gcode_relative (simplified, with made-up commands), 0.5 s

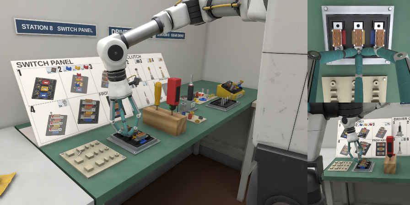R 482 -180 47, -5 -17 -98, -79 61 -7, 5, tips 0 -11 199, 9 6 199, -4 3 199. Camera 32 340 377, 52 -80 -30, -83 -55 4

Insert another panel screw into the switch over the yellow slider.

G91 G1 X0.1 Y1.8 Z-1.1 A1.1 B-0.2 C0.0 S1.6
